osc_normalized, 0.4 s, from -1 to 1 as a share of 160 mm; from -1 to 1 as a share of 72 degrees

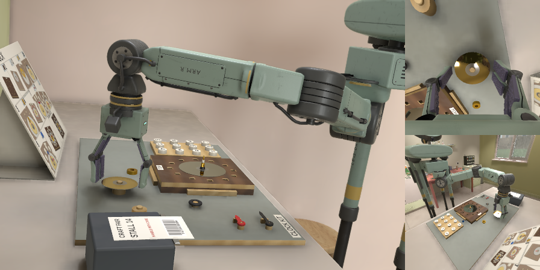R 808 121 44, 0 0 -100, 93 -38 0, 84. Base. Camera 890 1080 383, -24 -94 -24, -97 22 11

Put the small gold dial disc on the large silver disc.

[0.000, -0.001, -0.006, 0.000, 0.000, 0.000, -0.13, 0.000, 0.000, 0.000]
